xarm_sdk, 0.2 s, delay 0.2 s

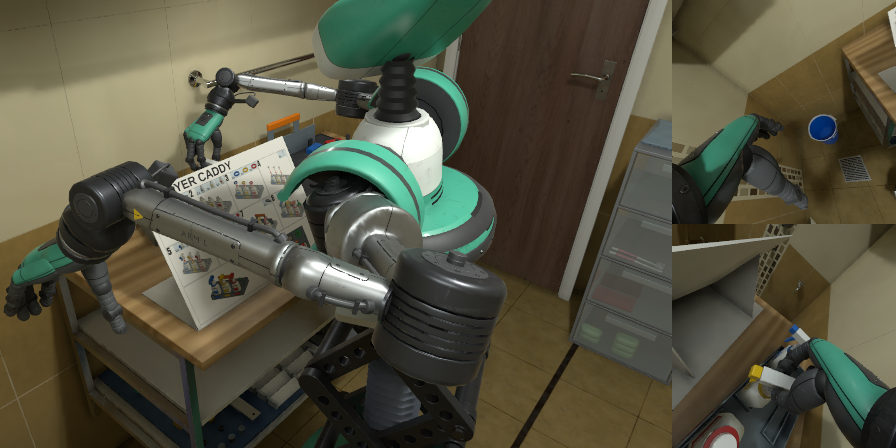R 570 -283 172, -1 0 -100, 29 96 -1, 22, tips 15 26 125, 24 58 126, 6 68 125, -10 40 66, -21 39 59. L 301 438 335, -1 0 -100, -100 0 1, 96, tips 15 12 123, 21 -106 124, 4 -106 125, -12 -107 122, -28 -104 102. Base. Camera -162 834 797, 27 -81 -52, -94 -34 4
right.set_servo_cartesian([569.9, -282.5, 171.5, -179.5, -0.7, 163.0])
right.set_gripper_position(198)
right.move_thumb(14.9, 25.9, 124.6)
right.move_index(24.3, 58.1, 125.7)
right.move_middle(6.3, 68.5, 124.7)
right.move_ring(-9.5, 39.9, 65.7)
right.move_little(-21.3, 39.0, 59.3)
left.set_servo_cartesian([301.0, 437.6, 335.3, 179.6, 0.1, -90.2])
left.set_gripper_position(850)
left.move_thumb(15.1, 12.0, 123.1)
left.move_index(21.1, -105.7, 124.2)
left.move_middle(4.0, -106.2, 125.3)
left.move_ring(-12.5, -106.9, 121.5)
left.move_little(-28.1, -104.4, 102.2)
base.move(0.0, 0.0, 0.0)

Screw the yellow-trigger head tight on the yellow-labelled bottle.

right.set_servo_cartesian([572.5, -281.1, 175.3, -179.6, -0.7, 172.5])
right.set_gripper_position(0)
right.move_thumb(18.2, 55.9, 113.9)
right.move_index(21.6, 44.3, 120.4)
right.move_middle(5.3, 56.3, 120.5)
right.move_ring(-9.5, 39.9, 62.7)
right.move_little(-21.3, 39.0, 56.3)
left.set_servo_cartesian([301.1, 437.6, 335.2, 179.6, 0.1, -90.2])
base.move(-0.1, 0.0, 0.0)
